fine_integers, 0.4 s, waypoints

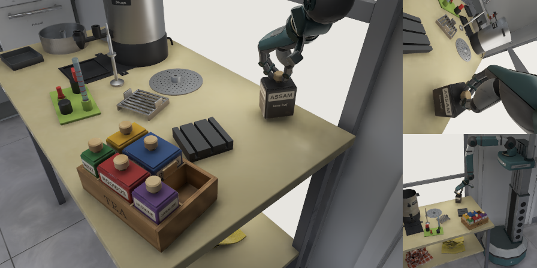R 534 -118 118, 7 -34 -94, 98 20 0, 17, tips 15 29 124, 24 61 125, 7 61 125. Camera 37 368 473, 68 -39 -62, -50 -87 -1
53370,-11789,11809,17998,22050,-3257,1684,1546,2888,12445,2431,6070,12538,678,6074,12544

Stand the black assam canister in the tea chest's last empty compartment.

51671,-7947,16806,17658,22535,-2932,185,1610,4082,12172,2302,5540,12426,643,5536,12325
